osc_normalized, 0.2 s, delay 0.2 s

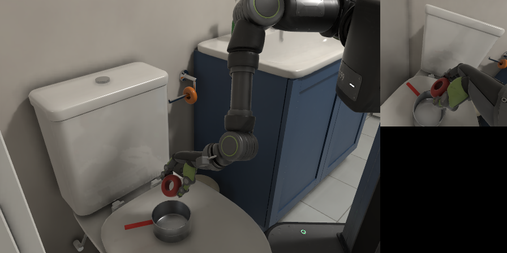R 503 28 149, 42 20 -89, 59 -80 10, 49, tips 16 17 113, 26 83 113, 7 83 114, -12 48 56, -26 45 51. Camera 434 637 674, 4 -86 -50, -100 -4 -1

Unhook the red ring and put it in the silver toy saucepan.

[0.003, 0.003, -0.002, 0.000, 0.000, 0.000, 0.16, 0.000, 0.000, 0.000, 0.000, 0.000, 0.000, 0.000, 0.000, 0.000, 0.000, 0.000, 0.000, 0.000, 0.000, 0.000]
